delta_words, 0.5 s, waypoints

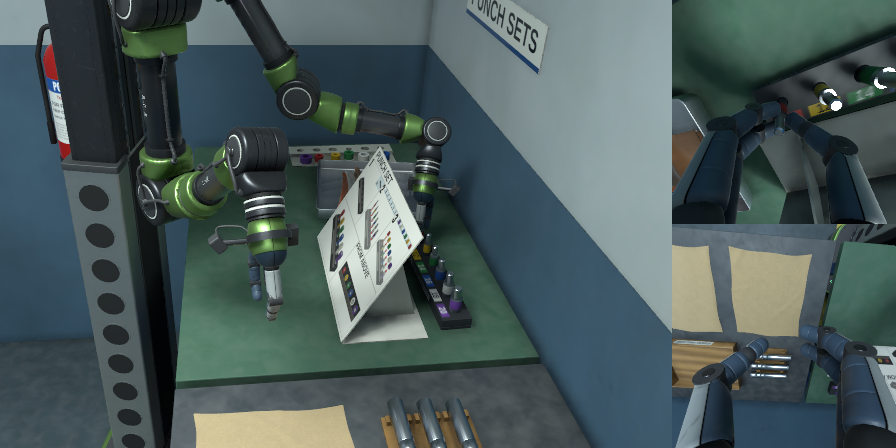R -78 660 841, 0 100 0, -29 0 96, 34, tips 0 -26 146, 12 25 147, -12 25 147. L 256 897 1473, 3 100 3, -28 3 -96, 4, tips 0 10 145, 12 -12 146, -12 -9 146. Base. Camera 1798, 2 52 85, 100 -4 0

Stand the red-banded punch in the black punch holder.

R right 0 open 1t500500500i500500500m500500500 L down 9 near 1 close 4t500489495i500515493m500507497 B500500500
